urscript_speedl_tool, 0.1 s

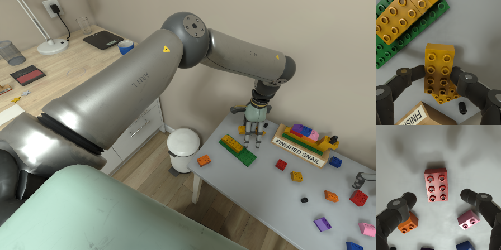R 610 571 140, 2 100 -3, 61 -4 -79, 54, tips 0 -36 145, 23 103 129, 0 35 147, -23 102 129. L 254 561 410, 1 100 -3, 2 3 100, 24, tips 0 21 144, 23 -89 139, 0 -21 146, -23 -90 139. Base. Camera 626, 0 80 61, 100 0 0

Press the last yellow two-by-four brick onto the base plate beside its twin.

speedl(in_tool([0.000, 0.000, 0.000, 0.00, 0.00, 0.00]), a=5) # right
rq_move(147) # right
set_thumb([0.000, 0.000, 0.000]) # right
set_index([0.000, 0.000, 0.000]) # right
set_middle([0.000, 0.000, 0.000]) # right
set_ring([0.000, 0.000, 0.000]) # right
speedl(in_tool([-0.013, -0.131, 0.006, -0.04, 0.05, 1.14]), a=5) # left
rq_move(236) # left
set_thumb([0.000, 0.000, 0.000]) # left
set_index([0.000, 0.047, 0.018]) # left
set_middle([0.000, 0.000, 0.000]) # left
set_ring([0.000, 0.000, 0.000]) # left
set_base([0.000, 0.000, 0.00])
